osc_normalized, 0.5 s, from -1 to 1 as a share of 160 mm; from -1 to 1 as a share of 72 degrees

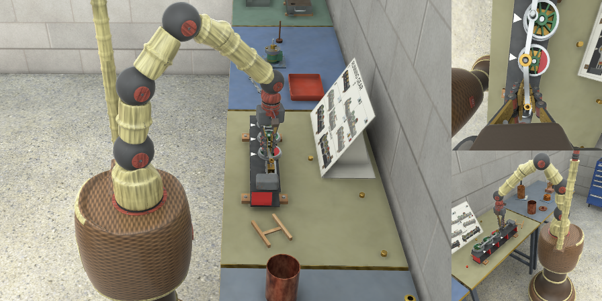R 502 168 161, -1 1 -100, 100 4 -1, 12. Base. Camera 135 -1421 1345, 11 80 -59, 99 -14 -1

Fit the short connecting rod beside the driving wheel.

[-0.002, 0.000, -0.037, 0.000, 0.000, 0.000, 1.00, 0.000, 0.000, 0.000]
